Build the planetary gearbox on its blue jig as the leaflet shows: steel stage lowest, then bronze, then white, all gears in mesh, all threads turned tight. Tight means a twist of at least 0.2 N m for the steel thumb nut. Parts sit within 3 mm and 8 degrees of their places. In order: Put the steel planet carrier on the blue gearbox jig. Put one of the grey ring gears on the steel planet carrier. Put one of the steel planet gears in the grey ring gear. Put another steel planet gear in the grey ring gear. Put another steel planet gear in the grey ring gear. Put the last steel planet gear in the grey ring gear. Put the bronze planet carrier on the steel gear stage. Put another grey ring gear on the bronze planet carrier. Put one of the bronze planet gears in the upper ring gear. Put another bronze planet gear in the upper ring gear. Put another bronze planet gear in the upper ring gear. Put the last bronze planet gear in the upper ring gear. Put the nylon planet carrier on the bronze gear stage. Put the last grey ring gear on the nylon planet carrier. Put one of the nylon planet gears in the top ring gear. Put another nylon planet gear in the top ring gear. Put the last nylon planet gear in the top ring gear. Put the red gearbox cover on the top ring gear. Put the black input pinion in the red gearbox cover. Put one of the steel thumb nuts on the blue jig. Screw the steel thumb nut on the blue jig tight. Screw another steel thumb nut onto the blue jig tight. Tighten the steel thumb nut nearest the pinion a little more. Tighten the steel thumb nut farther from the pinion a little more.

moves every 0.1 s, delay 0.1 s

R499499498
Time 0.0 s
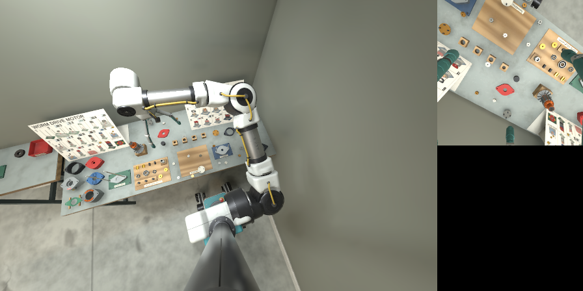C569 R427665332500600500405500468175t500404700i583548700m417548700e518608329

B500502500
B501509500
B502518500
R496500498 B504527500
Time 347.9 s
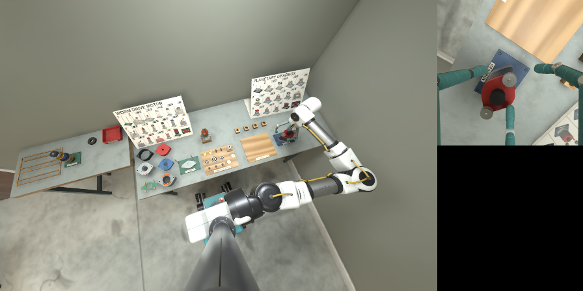C569 R610726354500600500465500594080t500455699i542524700m461523699e639656266

R499499498500476500500t500512471i489494480m510494471
R499499498500476500500t500511478i490494470m509495478
R499499499500476500500t500511488i491495478m509495488
R499499499500477500500t500509497i492495489m507496497
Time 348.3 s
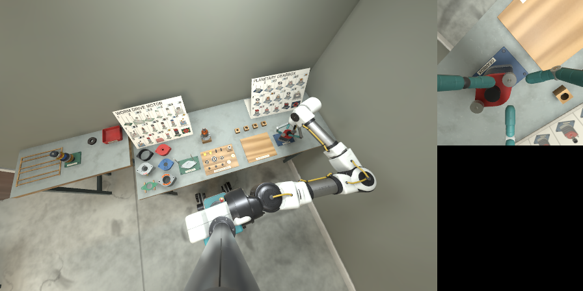C569 R610726354500600500441500581045t500472669i527515674m476514669e639657266

R499500499500477499500t500504499i493496497m503498499
R499500499500476499500t500502500i496498500m502499500
R499499498500476500500t500503499i498499499m503498499
R499499498500476500500t500501500i499500500m501499500
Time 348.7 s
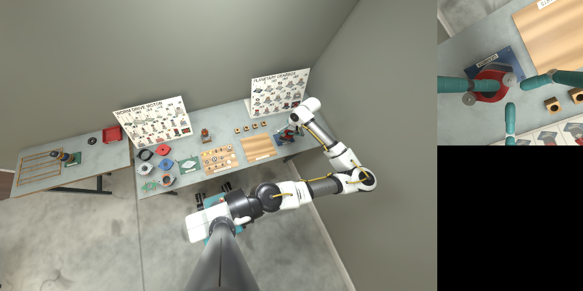C569 R610727354500600500423500563031t500478668i519511668m481511668e638657266

R500499499500476500500
R500499499500476500500
R500500499501477500500e500503500
R499507499501484500500
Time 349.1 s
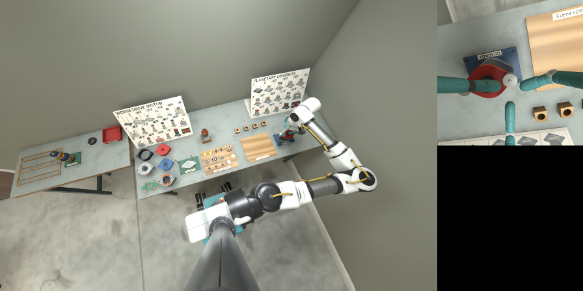C569 R610727354500600500410500544029t500479667i519511668m482510668e638656266

R499514498
R499520498500496500500
R499520499
R499514499
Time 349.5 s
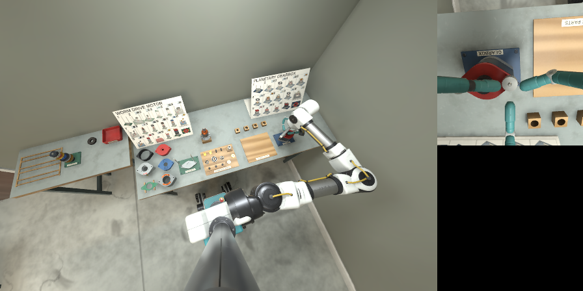C569 R610731354500600500405500530029t500479667i519511668m482510668e639657266

R499507499
hold
hold
hold
R500503498500507500500
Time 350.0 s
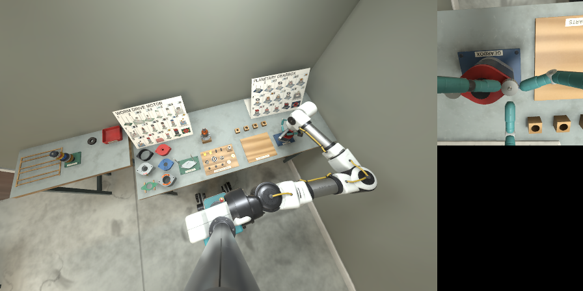C569 R610734354500600500405500530029t500479667i519511668m482510668e639656266

R500507498500513500500
R500511498500513500500
R499511499
R499508499
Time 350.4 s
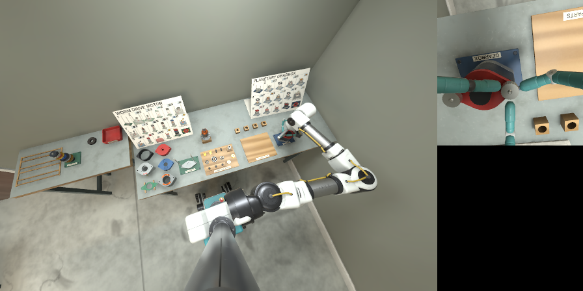C569 R611737354500600500408500540029t500479667i519511668m482510668e639656266

hold
hold
Rt500503500i498498500m502499500
Rt500505500i496497500m504498500
Rt500505500i496497500m504498500
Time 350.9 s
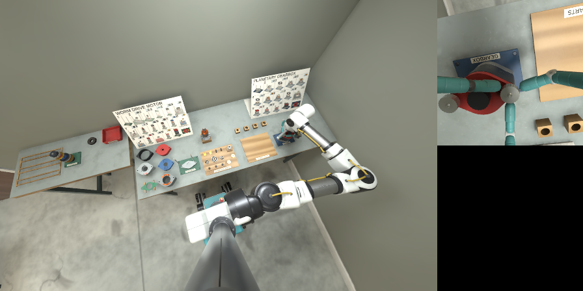C569 R610739354500600500409500542029t500479667i518511668m482510668e638656266

Rt500499500i495498500m504498500
Rt500504497i495498497m505497497
Rt500514491i485492490m515491490
Rt500522486i477487483m523486483
Rt500523485i474485481m526485481
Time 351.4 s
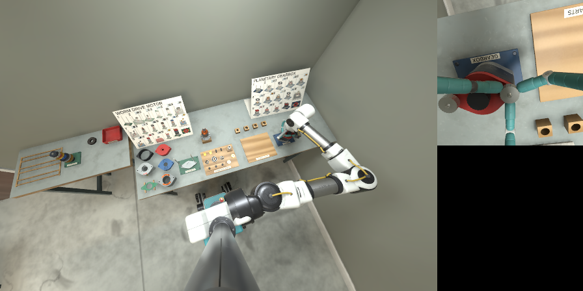C569 R610739354500600500409500541020t500483666i514508667m486508667e638656266

R498497499500502500500m525485482
R498497499500511500500t500521487i475486483m524485483
R498497499500521500500
R498497499500528500500
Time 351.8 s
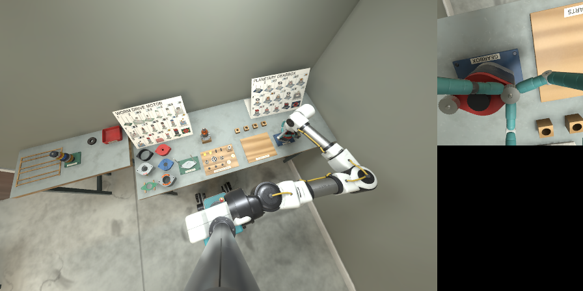C569 R610739354500600500410500544018t500485665i514507666m487509666e638656266

R498497499500532499500e501503499
R498497498500533499500i472489483m521482484
R498497498500534499500
R498497499501534500500i472491483m520480484
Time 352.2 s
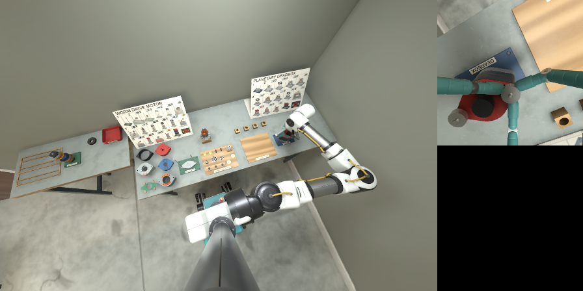C569 R610739354500600500425500566019t500484665i516505666m490511666e638657266

R499497500501532500500i473493483m520478483
R499497499500524500500i472495484m518476483
hold
Ri471497484m518475483
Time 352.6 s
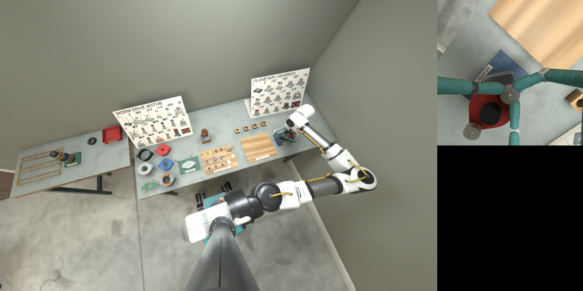C569 R610739354500600500456500590018t500485665i515502665m491513666e638657266

hold
Rm517474482
hold
Ri471498483m517473482
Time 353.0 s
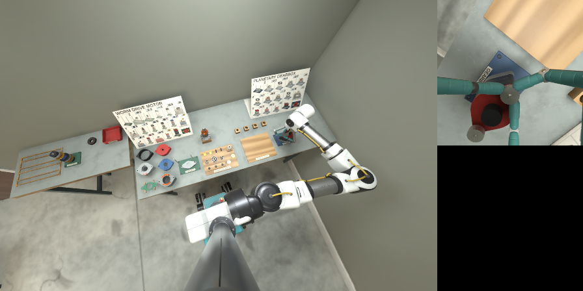C569 R610739354500600500460500592018t500485665i515502666m490513666e638656266

hold
hold
Ri471498484m518473482
hold
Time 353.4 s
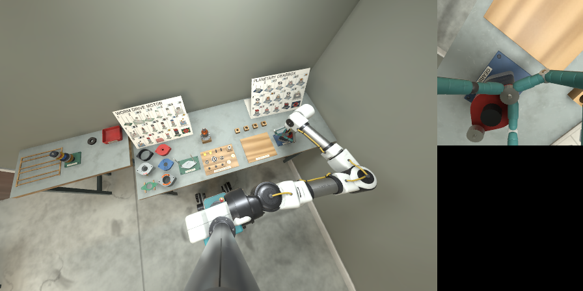C569 R610739354500600500460500592018t500484665i514503666m489512666e638656266

Ri471498484
Ri471498484m518472481
hold
hold
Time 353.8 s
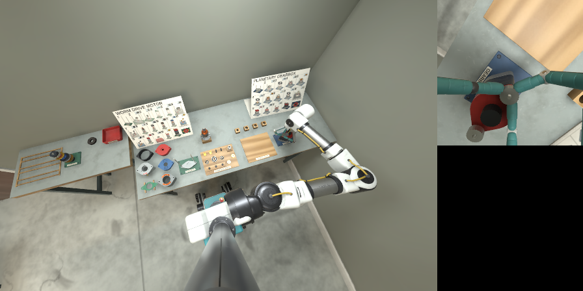C569 R610739354500600500460500592018t500484665i513505666m487510666e638656266

hold
R501498499500501500500i478491485
hold
Ri480488486
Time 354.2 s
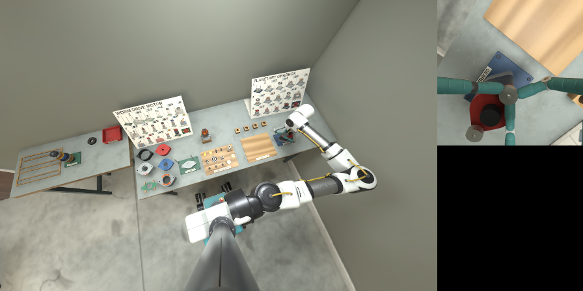C569 R610739354500600500460500591018t500484666i508512665m485508666e639656266

R501497499
hold
R501497499500503500500i481488486m521476480
R501497499500508500500
R501497499500512500500
R501497499500511501500i482487486m521476480
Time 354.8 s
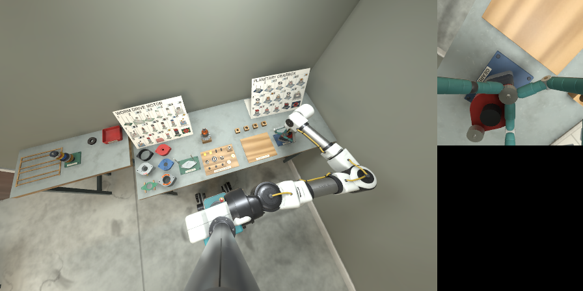C569 R610739354501600500463500593018t500483666i508511665m486508666e639656266

hold
hold
Ri480487485m524482481
hold
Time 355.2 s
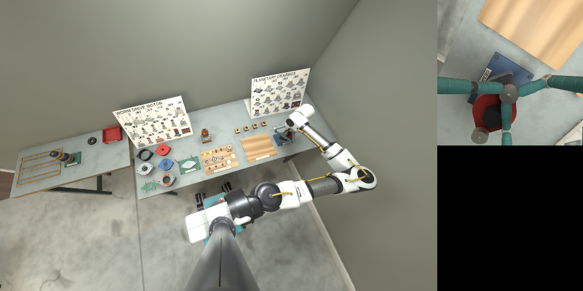C569 R610739354500600500469500595019t500483666i510510666m484503665e639656266

Ri480486486m524483482
hold
Ri480485486
hold
Ri480485485m524484482
Rt500521487i481485486m523485483
Rt500511494i490492494m512492493
Rt500499500i499500501m500499501
Ri500501500m499500500
Rt500499500i500501500m499500500
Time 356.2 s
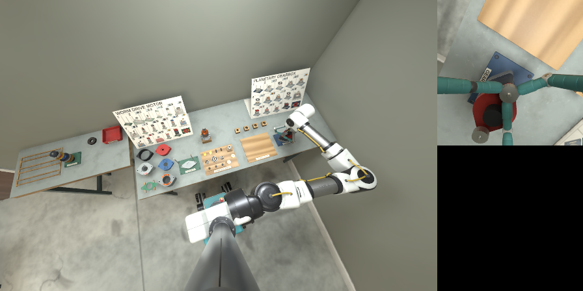C569 R610739354500600500470500595021t500481666i512510667m484505667e639656266

Rt500499499i500501499m499500499
R499499498t500498499i501501499m498500499
hold
Rm498500499
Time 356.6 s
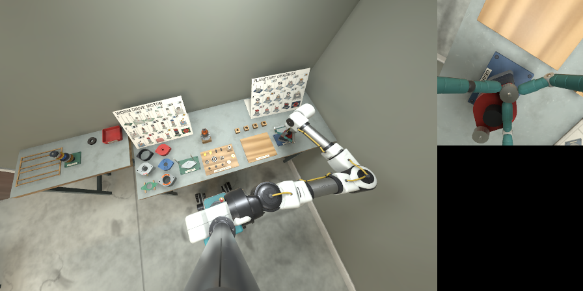C569 R610739354500600500470500596025t500479666i514511666m482505666e639656266

R500494498t500501500
R500486498t500502500m498499500
R503480500
R509478502500501500500
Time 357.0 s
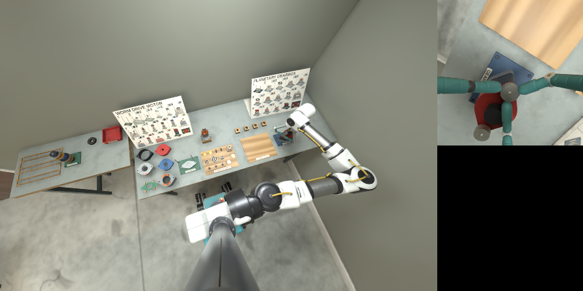C569 R611737354500600500470500596026t500480666i514511666m480505666e639656266

R521482505500503500500t500499501i503500501m500503501e500502501
R534488509500504500500i504500501m501505501e500504501
R544494511500505500500t500498501m501505501
R548498512500505499500t500499501i502500501m501503501
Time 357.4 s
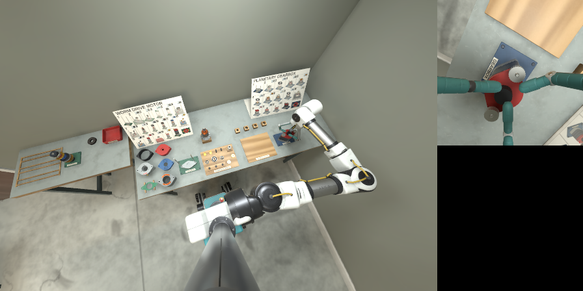C569 R618732356499600500473500596028t500480666i517511667m481508666e639657266

R541502510500505499500t500499501
R528506507
R516507503
hold
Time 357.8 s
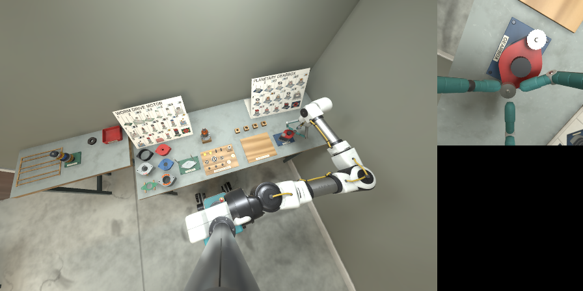C569 R630733359500600499478500598030t500479667i518511668m481510667e638657267

hold
R500500499
hold
hold
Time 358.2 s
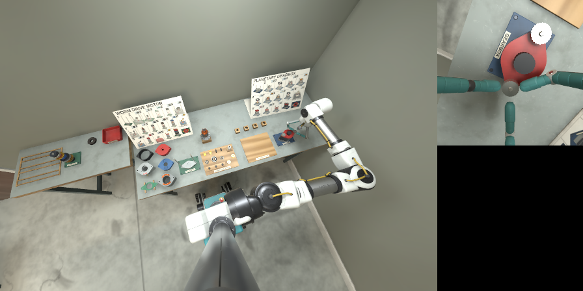C569 R631734360500600500478500598030t500479667i518511668m481510667e638657267

R499504499501501500500
R499509499
R499511499
R499510499500501500500
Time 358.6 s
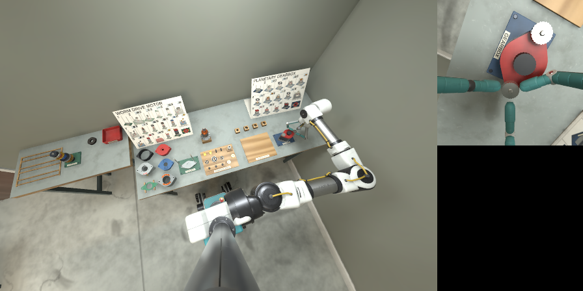C569 R631736360500600500479500598030t500479667i518511668m481510667e638657267

R499506499
hold
hold
Rt500503500i498498500m502499500
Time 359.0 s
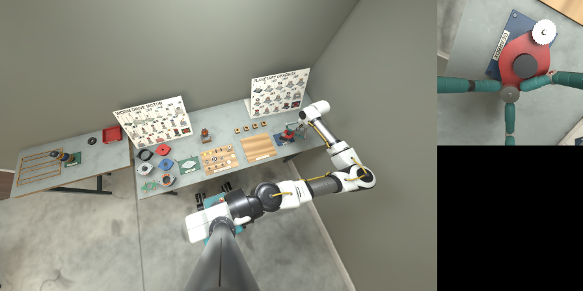C569 R631739360500600500480500598030t500479667i518511668m481510667e638657267

Rt500505500i496497500m504498500
Rt500505500i496497500m504498500
Rt500501500i496497500m504498500
Rt500504498i495497497m504498498
Rt500513492i485491490m514492491
Rt500521485i476486482m523487483
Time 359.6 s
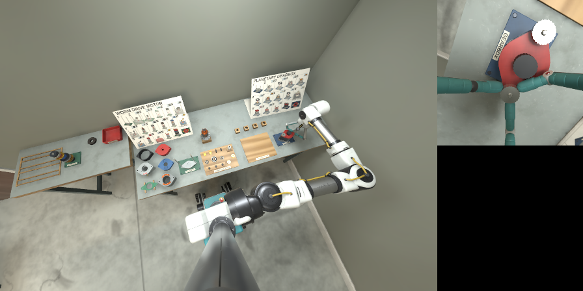C569 R631739360500600500480500598022t500482668i515509668m485509668e638657267

R499498499t500523484i474484481m526485481
R499497499500502500500m525486483
R499497500500510500500t500521487i476484483
R499497500500520500500
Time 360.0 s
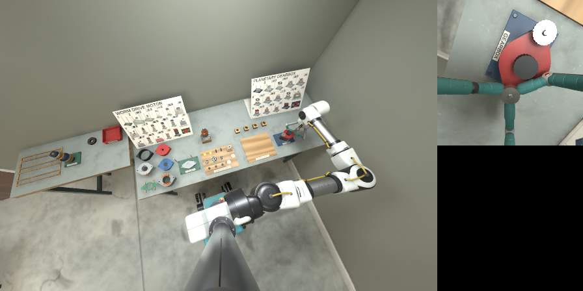C569 R631739360500600500480500598018t500485665i513509666m486507665e638657267

R499497500500528500500
R499497499500532500500
R498497499500533500500e500503502
R498497499500533500500i473488482m521483484
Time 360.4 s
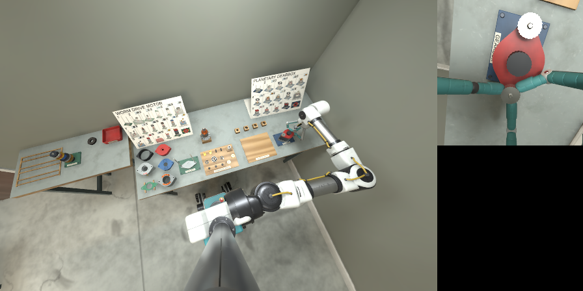C569 R631739360500600500500500600018t500485665i515506666m488509665e638656268

R498497499500534500500i471490483
R498497500500532500500
R498497500500524500500
Ri471491482m519481484
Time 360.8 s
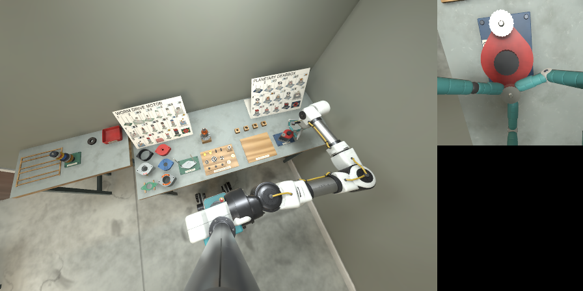C569 R631739359500600500539500592018t500485665i516505666m490511665e638657267

hold
hold
hold
Ri471491482m519480484
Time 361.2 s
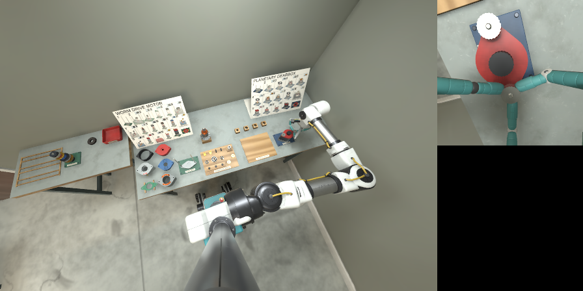C569 R631739360500600500550500587018t500485665i515506666m489510665e638657267

hold
hold
hold
hold
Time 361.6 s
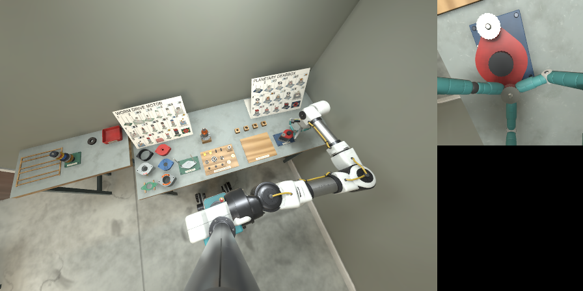C569 R631739360500600500550500587018t500485665i515506666m488509665e638657267

hold
R498497500500506499500i471491482
R498497500500512500500
R498497500500516500500
R498497500500517500500
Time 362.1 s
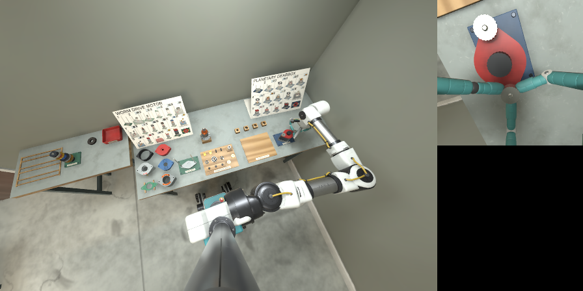C569 R631739360500600500555500583018t500485665i514507666m488509665e638657267

R498497499500513500500
Ri471491481m520480484
hold
hold
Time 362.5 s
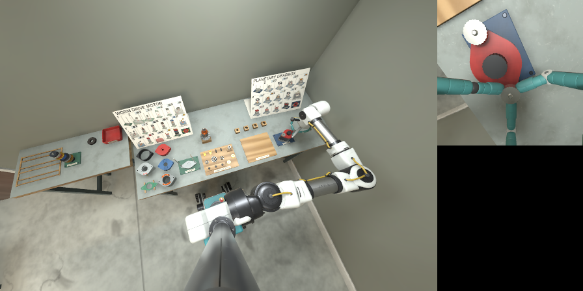C569 R631739360500600500565500576018t500485665i515507666m488509665e638656267

hold
hold
Rt500520487i470492481m520479483
hold
hold
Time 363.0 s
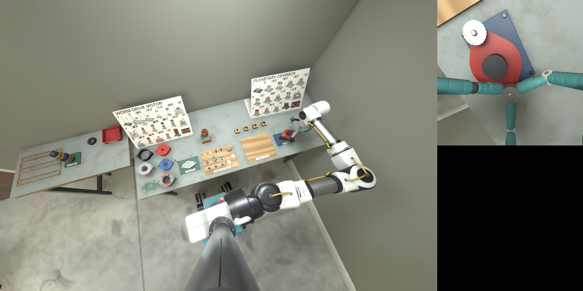C569 R631739360500600500565500576018t500485665i514507666m487508665e638656267

hold
hold
R499497499
hold
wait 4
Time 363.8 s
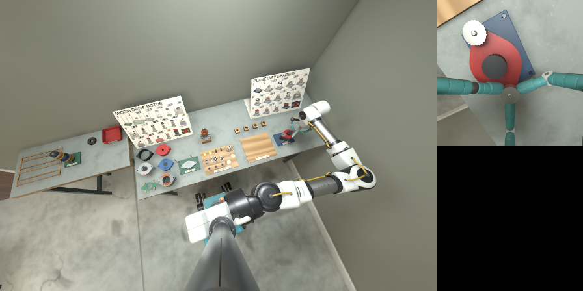C569 R631739360500600500565500576018t500485665i513508666m487508666e638656267

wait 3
Rt500518489i475489484m521484485
Rt500509496i487496494m510491495
Rt500499500i499500501m501499501
Ri500501500m499500500
R499498499t500499499i500501499
Rt500499499i501502499m499500499
Rt500498499m499500499
